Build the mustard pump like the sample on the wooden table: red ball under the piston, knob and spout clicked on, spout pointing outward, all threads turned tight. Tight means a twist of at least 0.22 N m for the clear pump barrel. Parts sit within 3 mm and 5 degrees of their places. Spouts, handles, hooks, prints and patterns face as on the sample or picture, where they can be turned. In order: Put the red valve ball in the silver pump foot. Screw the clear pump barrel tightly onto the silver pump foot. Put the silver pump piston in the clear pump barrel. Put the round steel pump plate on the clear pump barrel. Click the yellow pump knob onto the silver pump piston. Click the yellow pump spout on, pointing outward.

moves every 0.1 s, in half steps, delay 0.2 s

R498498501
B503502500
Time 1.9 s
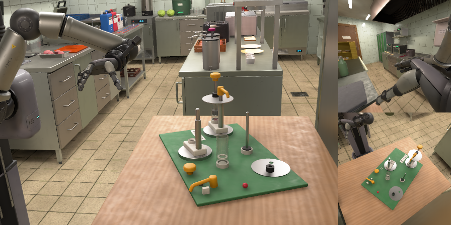C519 R446561487517553417410473465080t513490603i518589604m503590605r489590602e392522517

B511508499
B522516498
B532524497
B540530497
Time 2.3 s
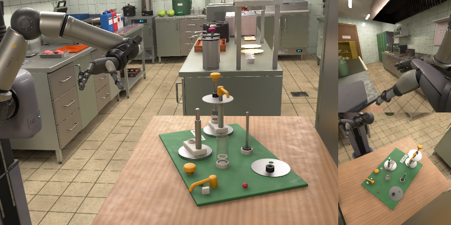C519 R449561488517553417410474465080t513490603i518589604m503590605r489590602e397522519

B547534496
B551537496
B551538495
B549537496
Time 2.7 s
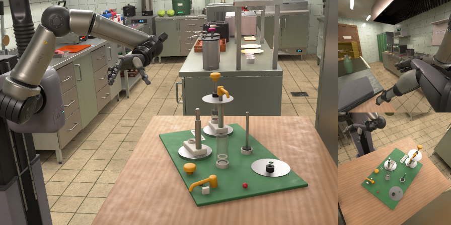C519 R471561499516553417410473466080t513490603i518589604m503590605r489590602e417522530

B546533496
B540529497
B531523497
B521516498
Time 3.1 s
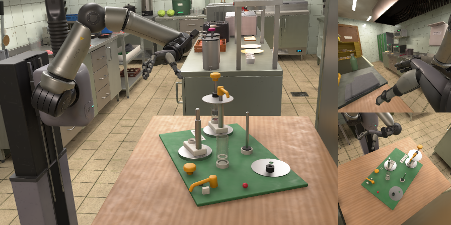C519 R493561510515553417409473467080t513490603i518589604m503590605r489590602e438522541

B511507499
R492498496
hold
hold
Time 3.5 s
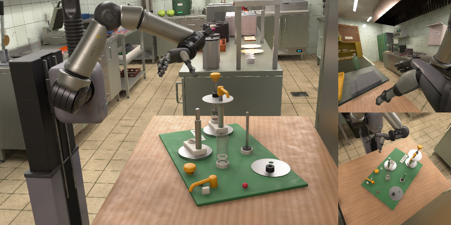C519 R498561513514553416409473467080t513490603i518589604m503590605r489590602e445522544

hold
hold
hold
hold
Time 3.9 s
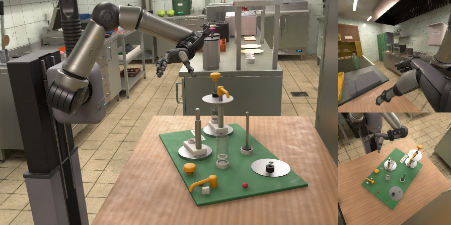C519 R498561512514553417409473467080t513490603i518589604m503590605r489590602e445522544

hold
Rm500498500
Ri498500500m500483498r500489501
Ri496500500m500460486r500467495
Ri495500500m501452466r501448474
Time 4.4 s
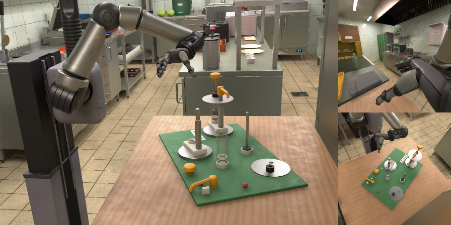C519 R498561512514553417409473467080t513490603i518589604m503588605r489590602e445522544

Rm502465461r502455458
Rm502485471r502477459
hold
Rm500499495r501501491
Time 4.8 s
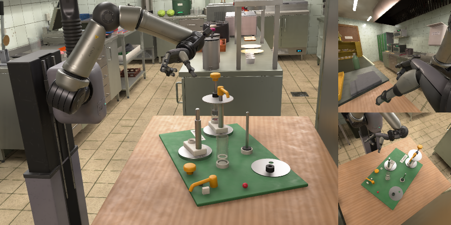C519 R498561512514553417409473467061t513490603i513588604m505538571r491535572e445522544

Rt500501501i500501500r500500497
R506512495502494499500m500500499
R514528486503486497500i500498501
R526550475507474496500t500506502i500494502
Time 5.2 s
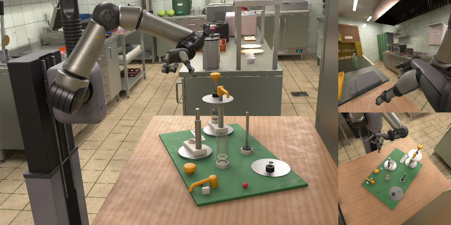C519 R498561512515553417409473467060t513490603i513588604m505536562r492534556e445522544

R534566466510466497500t499500500i501500500
R541576461512460495500t500505501i500497501
R542580460512458495500t500517503i500486503m500500498r500500499
R542580460513456497500t500505500i499496500m499500500r500499500
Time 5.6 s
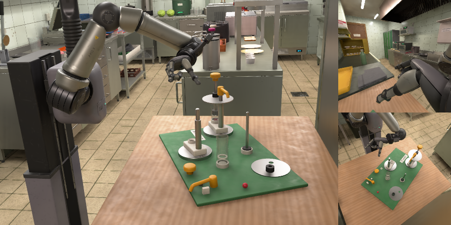C519 R503570508528556422415477453055t513493604i513584605m505537562r492534555e446522540

R542580460513456497500t500502499m500500501r500500501
R541578458513456497500m500500501r500500501
R542580457513456500500t500500499i500500499
R544580459513456500500t500504500i500497500
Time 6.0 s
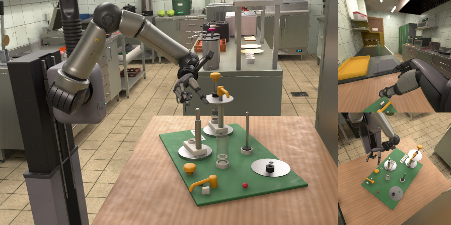C519 R512585501548561437430483431044t513500605i512578606m505537562r492533556e448523533

R544582459513456500500t500505500
R544580459513456503500t500505500i500496500
R544580459513456503500t500504500
R544578459513456503500t500504500
